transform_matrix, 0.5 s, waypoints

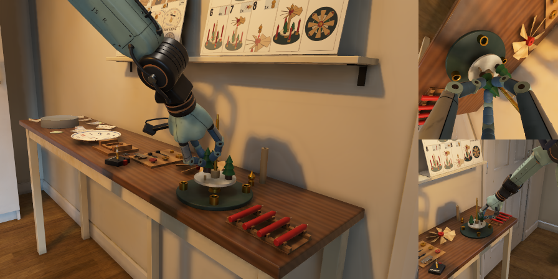R 477 -96 105, 57 11 -82, 81 12 58, 14, tips 0 -13 146, 14 8 146, -14 8 146. Base. Camera -22 -582 305, 71 67 -22, 69 -72 4
matrix: -0.163 0.807 0.568 0.477 0.986 0.122 0.110 -0.096 0.019 0.578 -0.816 0.105; gripper: 0.014; thumb: 0.000 -0.013 0.146; index: 0.014 0.008 0.146; middle: -0.014 0.008 0.146
base: 0.000 0.000 0.000

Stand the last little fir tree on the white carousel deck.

matrix: -0.164 0.791 0.590 0.475 0.986 0.125 0.107 -0.094 0.011 0.600 -0.800 0.100; gripper: 0.000; thumb: 0.000 -0.007 0.143; index: 0.003 0.005 0.141; middle: -0.005 0.004 0.142
